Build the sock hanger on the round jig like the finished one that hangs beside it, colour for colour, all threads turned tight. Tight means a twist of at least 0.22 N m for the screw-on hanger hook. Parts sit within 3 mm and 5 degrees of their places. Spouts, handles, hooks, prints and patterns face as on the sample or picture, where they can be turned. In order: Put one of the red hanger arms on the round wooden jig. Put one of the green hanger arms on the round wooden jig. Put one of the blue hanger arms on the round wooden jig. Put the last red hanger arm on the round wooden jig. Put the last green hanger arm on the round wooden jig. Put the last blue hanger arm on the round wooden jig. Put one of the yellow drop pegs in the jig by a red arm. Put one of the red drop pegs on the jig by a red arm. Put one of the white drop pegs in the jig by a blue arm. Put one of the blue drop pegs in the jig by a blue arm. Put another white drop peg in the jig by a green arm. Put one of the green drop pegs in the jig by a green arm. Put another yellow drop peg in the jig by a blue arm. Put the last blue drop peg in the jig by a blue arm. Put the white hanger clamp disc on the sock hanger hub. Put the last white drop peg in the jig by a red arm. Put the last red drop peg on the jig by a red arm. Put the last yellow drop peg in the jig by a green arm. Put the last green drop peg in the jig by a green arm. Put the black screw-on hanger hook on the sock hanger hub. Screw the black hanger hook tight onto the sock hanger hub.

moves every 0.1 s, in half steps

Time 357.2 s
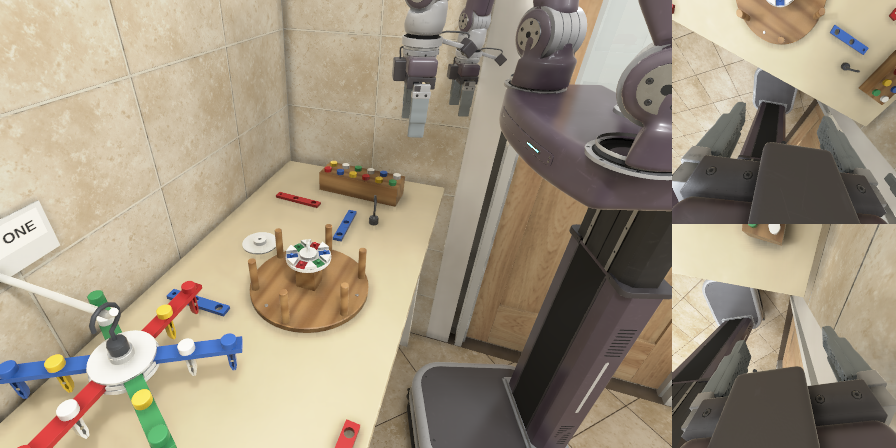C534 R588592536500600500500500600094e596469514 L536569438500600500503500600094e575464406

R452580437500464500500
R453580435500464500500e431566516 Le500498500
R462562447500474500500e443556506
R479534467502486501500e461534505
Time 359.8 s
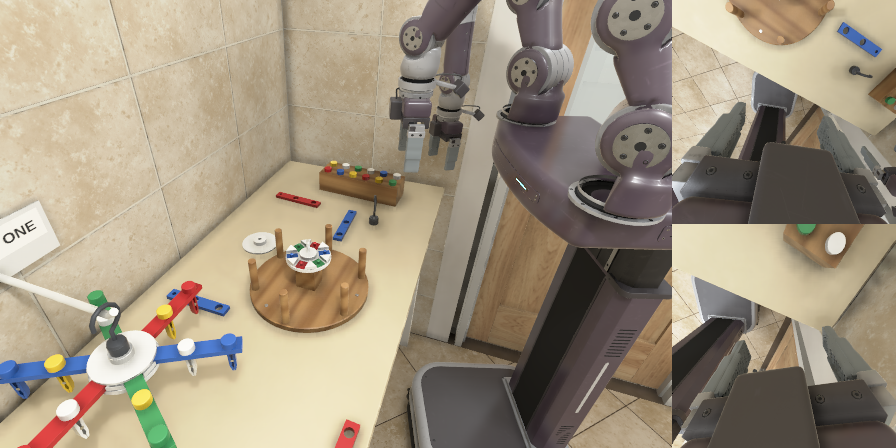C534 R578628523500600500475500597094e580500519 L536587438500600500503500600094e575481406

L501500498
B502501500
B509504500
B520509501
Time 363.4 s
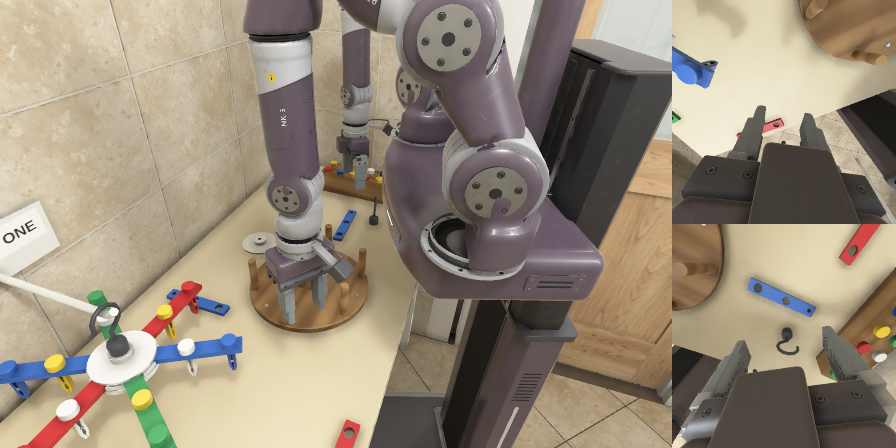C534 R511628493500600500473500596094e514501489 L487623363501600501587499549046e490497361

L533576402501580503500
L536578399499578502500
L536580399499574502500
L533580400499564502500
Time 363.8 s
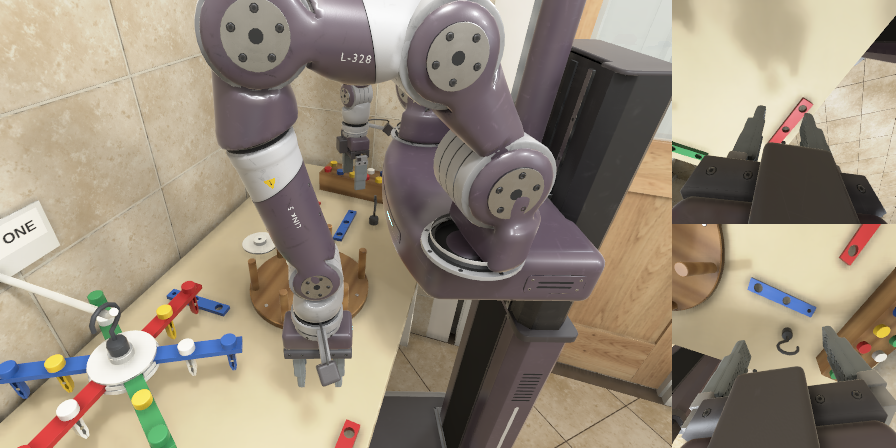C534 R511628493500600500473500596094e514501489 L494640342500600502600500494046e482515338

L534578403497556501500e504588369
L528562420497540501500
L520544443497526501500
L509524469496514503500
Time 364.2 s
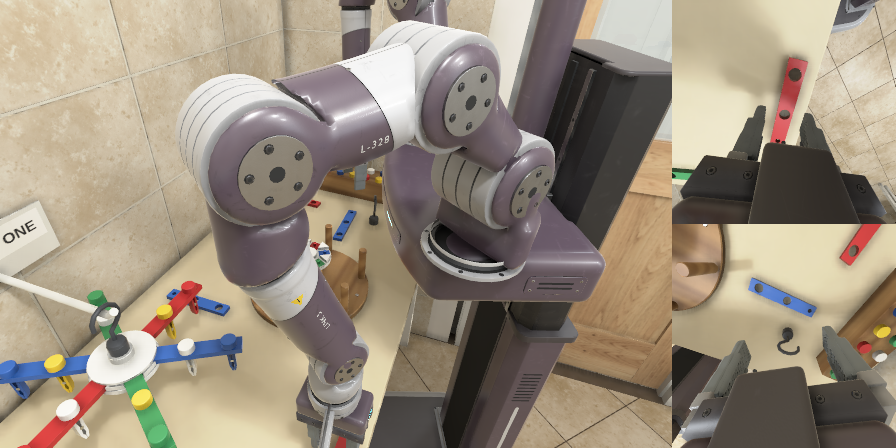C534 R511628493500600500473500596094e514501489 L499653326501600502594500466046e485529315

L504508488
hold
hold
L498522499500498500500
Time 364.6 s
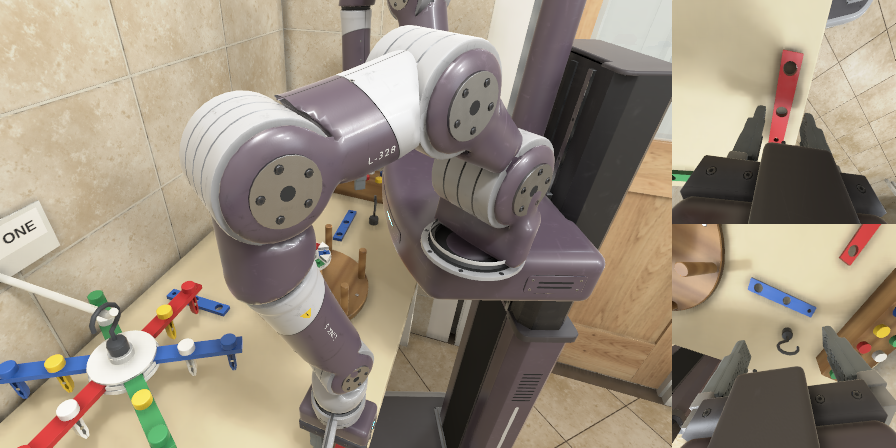C534 R511628493500600500472500596094e514501489 L500655323500600500592500462046e486531313

L499544497
L501548498
L501538498
L502522501
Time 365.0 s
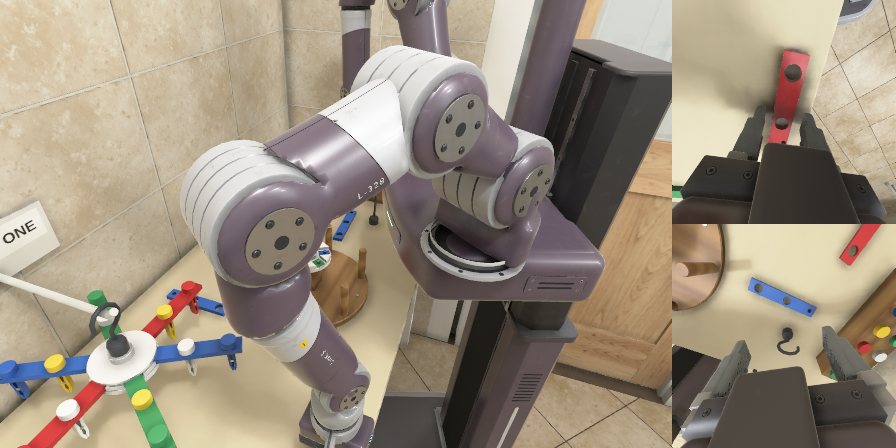C534 R511628493500600500473500596094e514501489 L500664323500600500593500462046e484540312

hold
hold
hold
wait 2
L501498498
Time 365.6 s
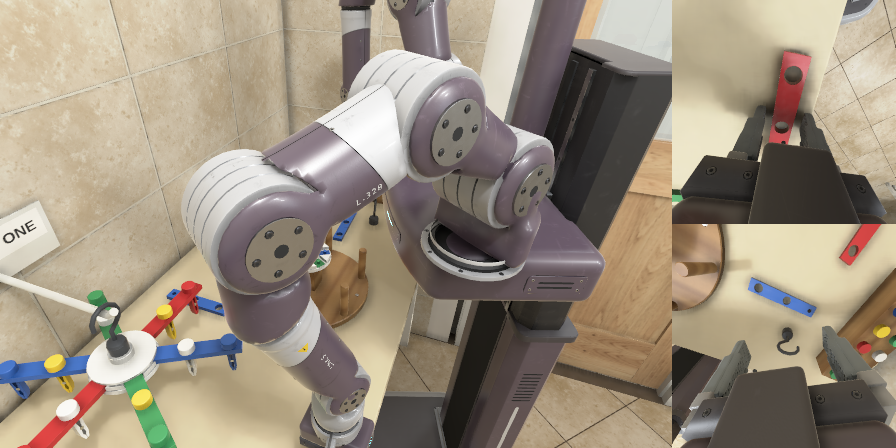C534 R511628493500600500473500596094e514501489 L500665323500600500593500462046e484541312

hold
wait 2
L502498501500500500460
L502498501500500500460
L503498499500500500460
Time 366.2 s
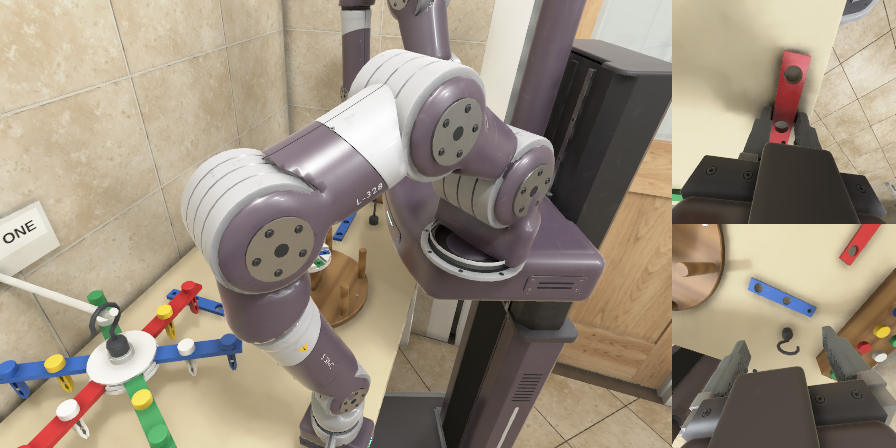C534 R511628493500600500473500596094e514501489 L500665323500600500593500463025e484541312

L501500498500500500490
L500500500500500500490
L502500501500500500490
hold
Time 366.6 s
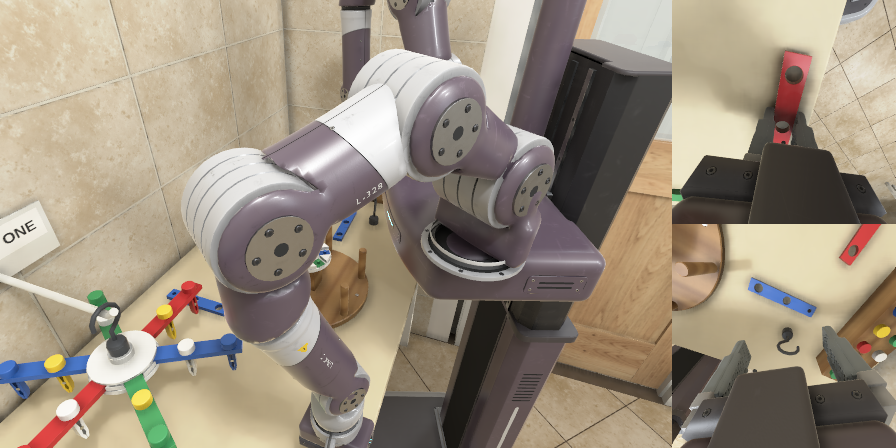C534 R511628493500600500473500596094e514501489 L500665323500600500593500462025e484541313

hold
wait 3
L499480506500492500500
L495462518500480500500
L486454549498452499500
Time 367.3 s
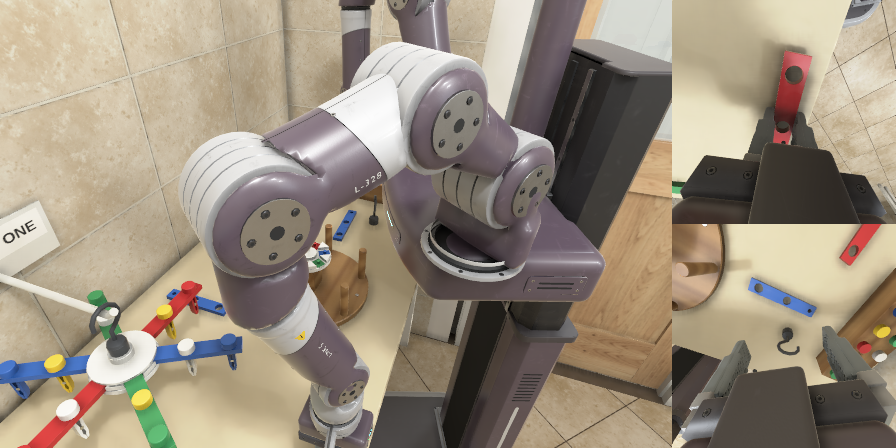C534 R511628493500600500473500596094e514501489 L499661325500600500595500469025e483537315

L477452580498426499500
L472456594500408500500
L473464592502400501500
L475468584502396501500
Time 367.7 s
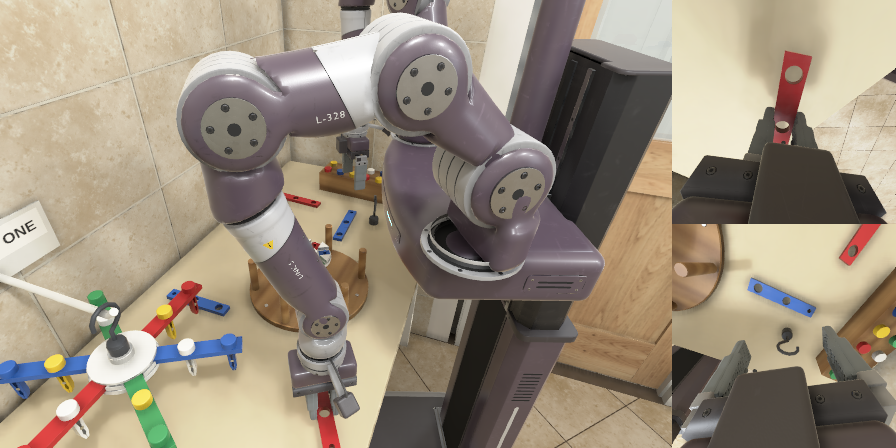C534 R511628493500600500473500596094e514501489 L494652343500600499595500531025e476528340

L476470578502396501500
L478472574502396501500
L478474574502396501500
L476474573502396501500
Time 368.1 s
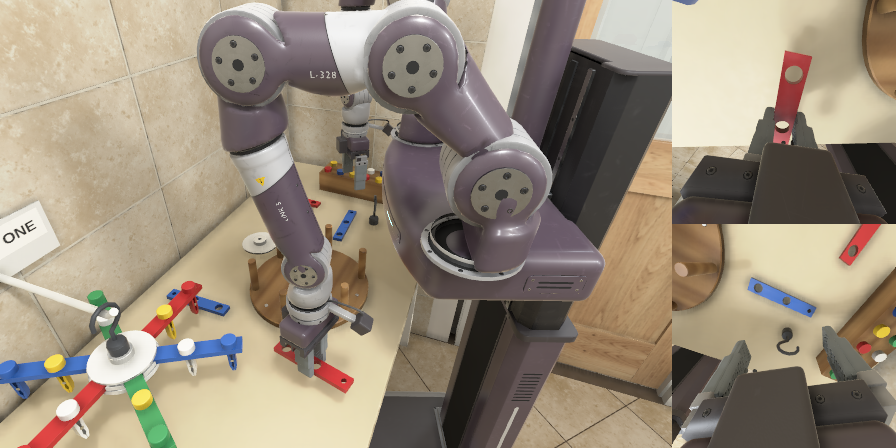C534 R511628493500600500473500596094e514501489 L489647358500600499555501584025e478520362

L476472573502398501500
L476472573502398501500
L475472575502396501500
L473470578500396500500
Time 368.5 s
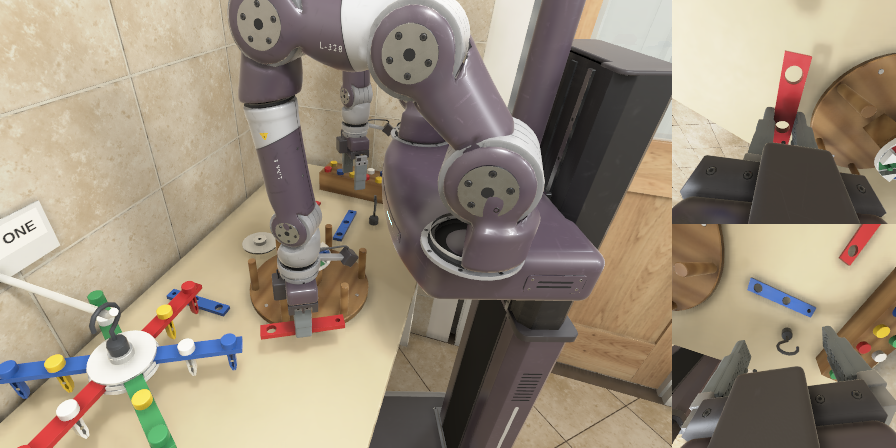C534 R511628493500600500473500596094e514501489 L483640376500600499473500596025e484514376

L471468582500396500500
L469468590502398501500e530478547
L467468595502406501500e532484543
L470482579499430502500e522498536
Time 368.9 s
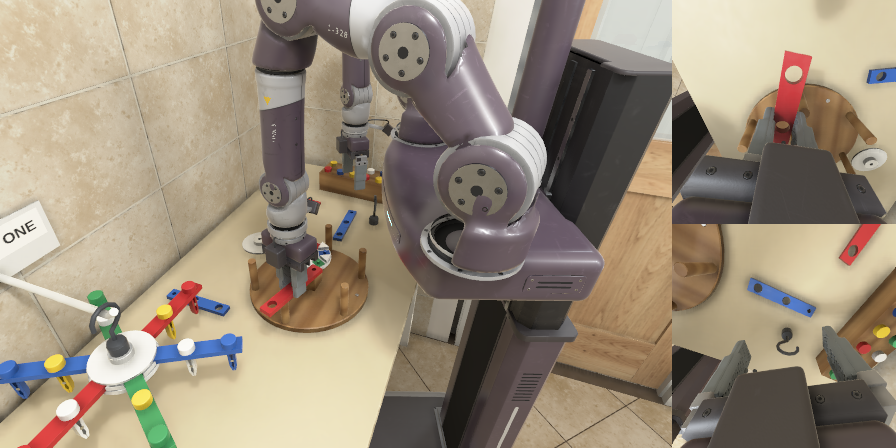C534 R511628493500600500473500596094e514501489 L478635392500600500420500560025e490509387

L482500556500456500500e508512529
L492506528502478501500
hold
hold
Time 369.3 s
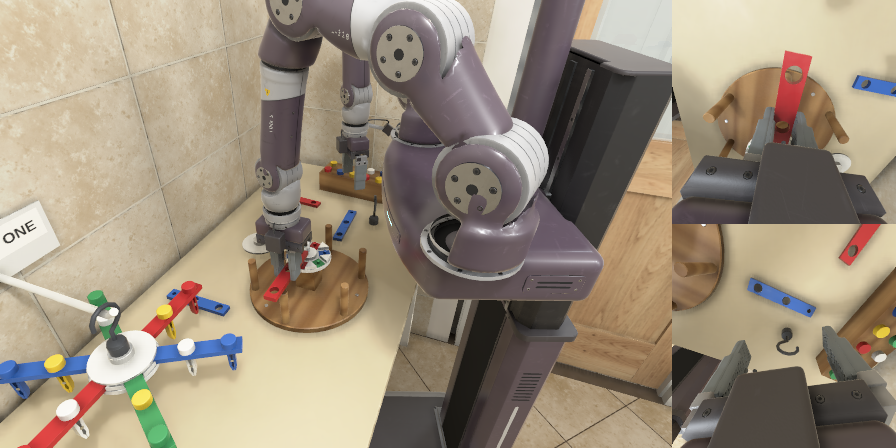C534 R511628493500600500473500596094e514501489 L474634403500600500406500534025e491510390

hold
hold
hold
L502502501
L502506501
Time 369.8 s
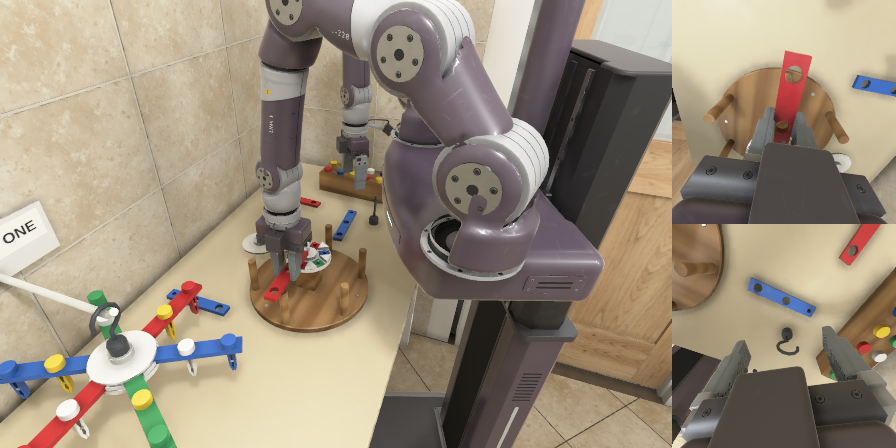C534 R511628493500600500473500596094e514501489 L474635403500600500406500534025e491511391

L503512499
L504518497
L501518498
L500516500
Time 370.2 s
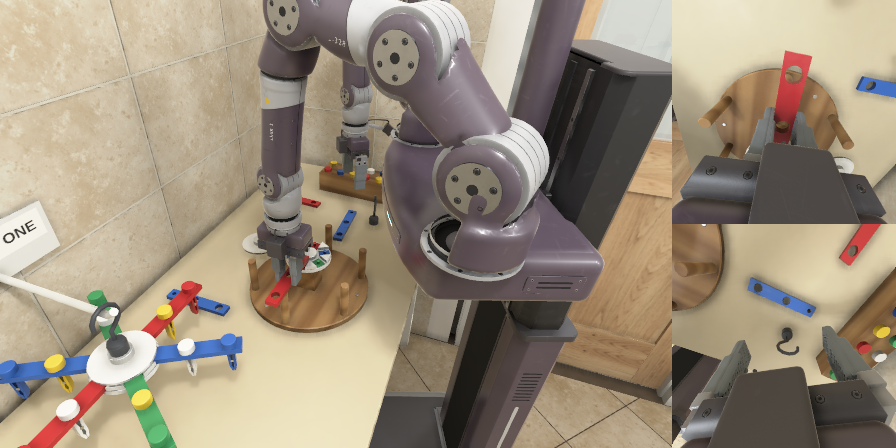C534 R511628493500600500473500596094e514501489 L475638403500600500406500534025e489514392

L495508502500508500500
L489502503500516500500
L490498502500512500500
hold
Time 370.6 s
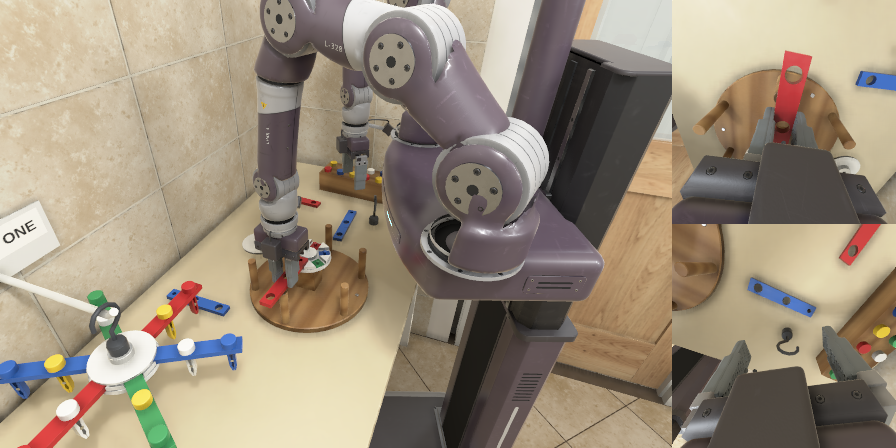C534 R511628493500600500473500596094e514501489 L473640404500600499409501542025e488516392

L504500497502496501500
L506502497502492501500
L506500497500492500500
hold
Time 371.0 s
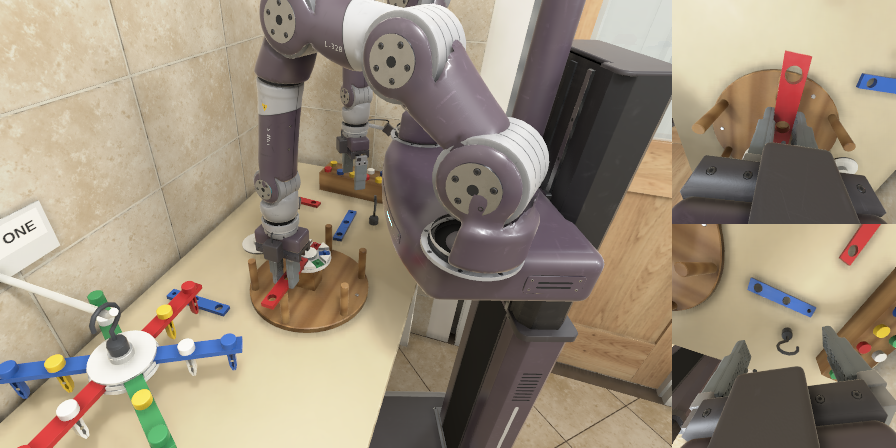C534 R511628493500600500473500596094e514501489 L473640403500600500407500538025e488516392

hold
hold
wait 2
L504500497
hold
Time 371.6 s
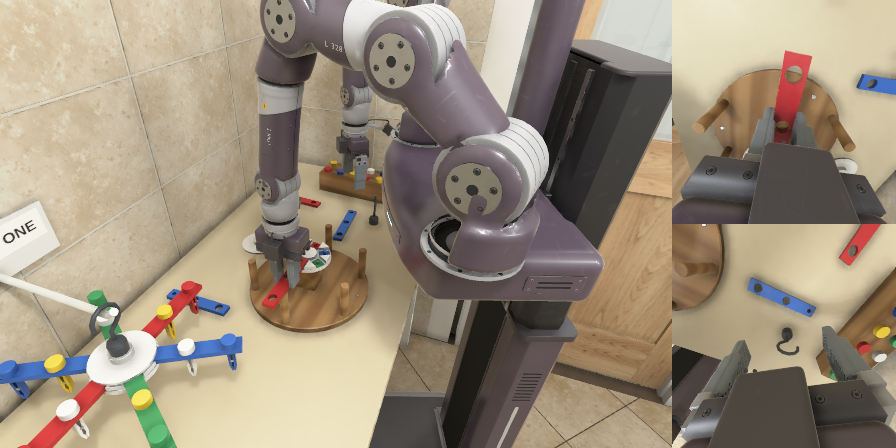C534 R511628493500600500473500596094e514501489 L474640403500600500407500538025e489516392

hold
hold
L501498498500500500513
hold
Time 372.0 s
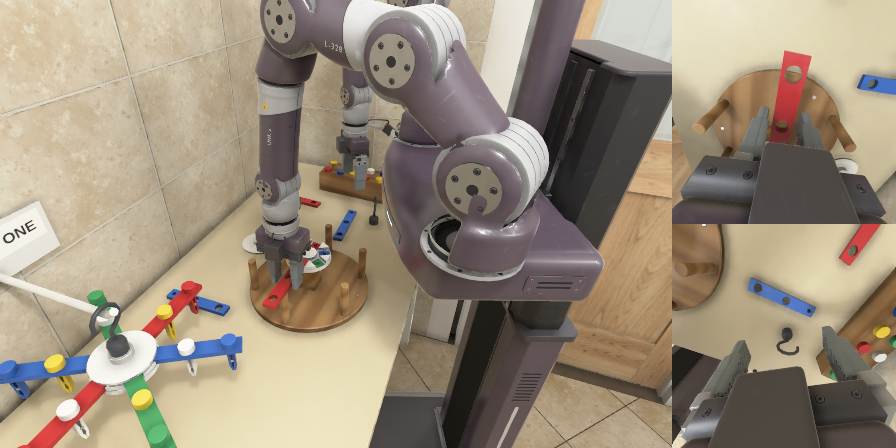C534 R511628493500600500473500596094e514501489 L474640403500600500407500538038e488516392

hold
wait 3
L502474496
L501448489502496501508
L500432462502488501500
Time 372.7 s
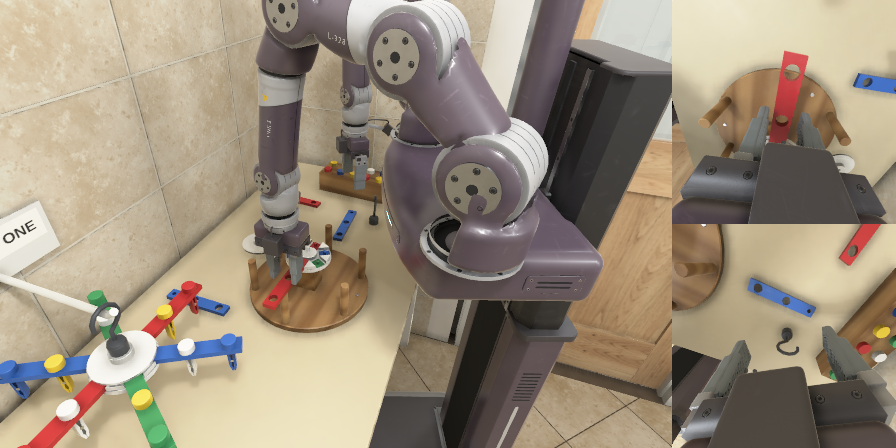C534 R511628493500600500473500596094e514501489 L473637403500600500407500537038e490511390

L496428430500480500500
L491440401498472499500
L487456381498466499500
L487470372498462499500
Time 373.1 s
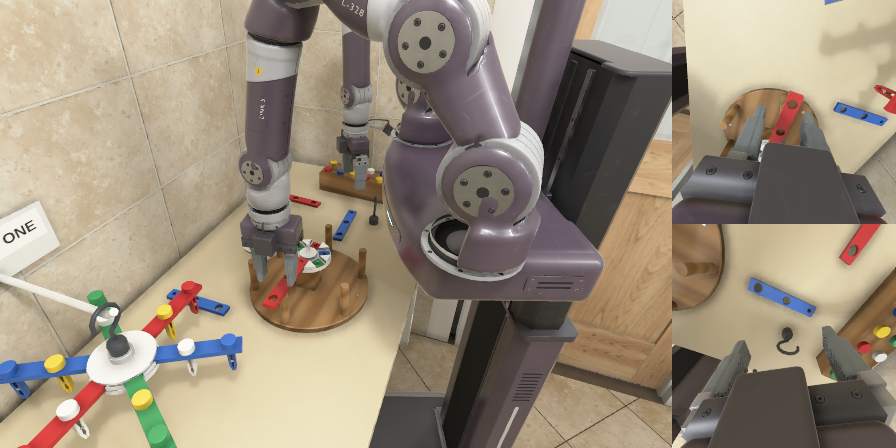C534 R511628493500600500473500596094e514501489 L471622384500600501402500518046e491499374

L486478369498460499500
L485482368498458499500
L478484369497454501500
L472486371497452501500
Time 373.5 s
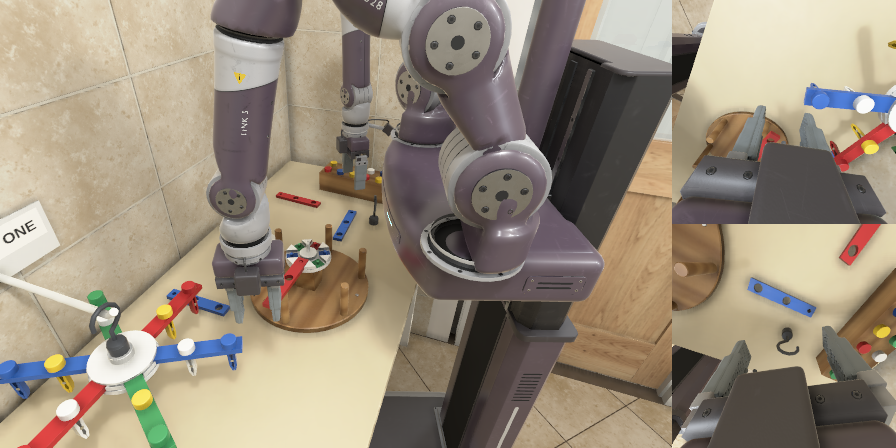C534 R511628493500600500473500596094e514501489 L467618356500600501401500487046e490495354

L465484372497452501500
L458484372498450499500
L452484374498450499500
L446484378496450500500
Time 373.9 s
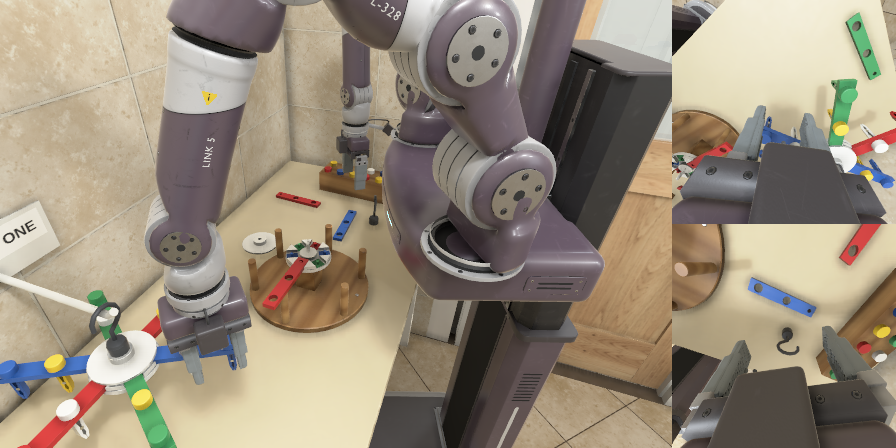C534 R511628493500600500473500596094e514501489 L459615330500600502412501453046e490496337

L440488381496450500500
L440500386497452501500
L442516394497456501500
L449542406497460501500
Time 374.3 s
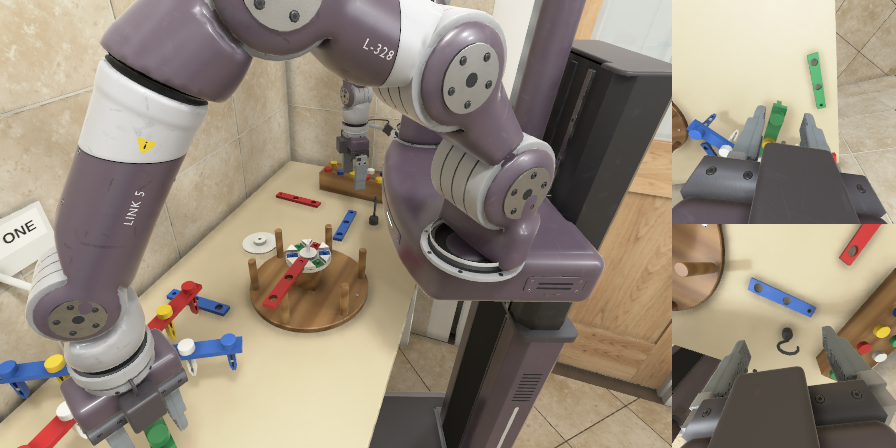C534 R511628493500600500473500596094e514501489 L446615306500600501433501426046e486504325

L457566422497462501500
L469592439497464501500
L478610455497464501500
L485622472497468501500
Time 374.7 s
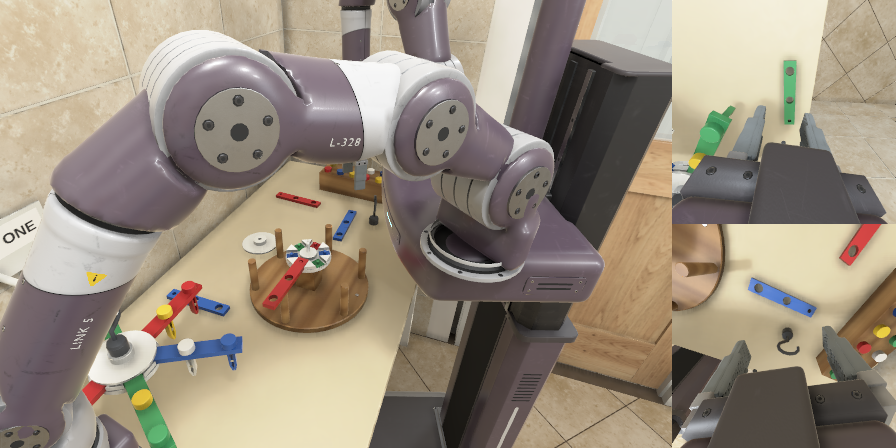C534 R511628493500600500473500596094e514501489 L439630294501600501453501412046e479524315

L494620486499472502500
L498596495498480504500
L501566498496488503500
L502534501497494501500
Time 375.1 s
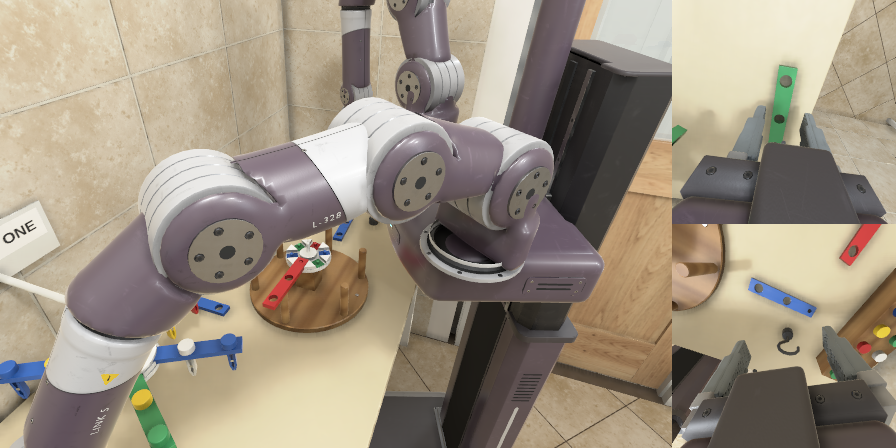C534 R511628493500600500473500596094e514501489 L437653291500600500470500405046e476542313

L502510501499498502500
hold
hold
hold
hold
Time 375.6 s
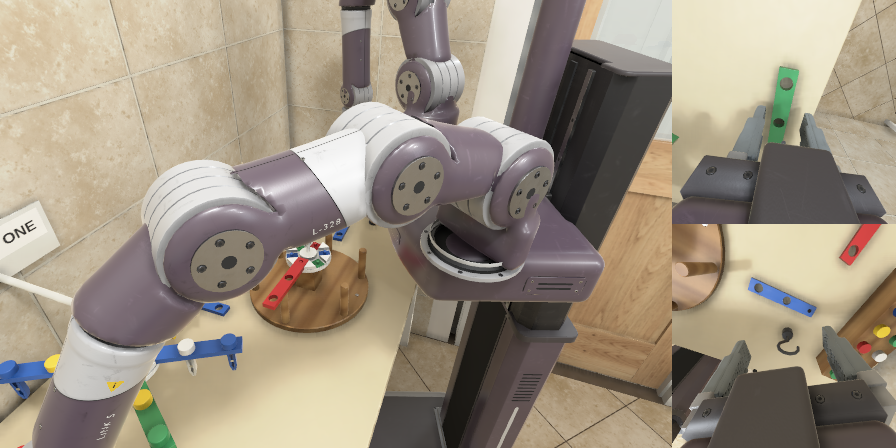C534 R511628493500600500473500596094e514501489 L437655291500600500470500404046e476544313

hold
L501500503
hold
L502498501
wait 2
